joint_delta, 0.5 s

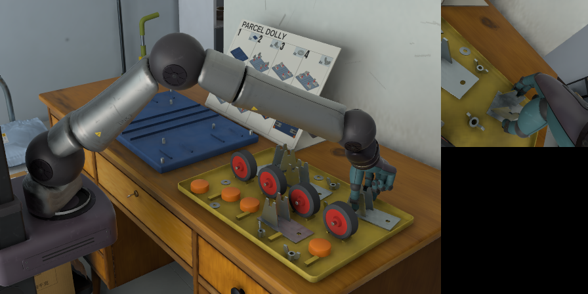R joints 52 50 16 64 23 47 -68, 598 -363 38, -1 0 -100, 98 20 -1, 50, tips 15 15 124, 24 80 125, 6 79 125, -10 40 66, -22 39 59. Torso joints 526. Base. Camera -258 -977 661, 54 71 -44, 80 -60 0

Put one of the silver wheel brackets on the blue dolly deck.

R500500500501500499499470t501519498i499485499m500485498r500501500l501500499
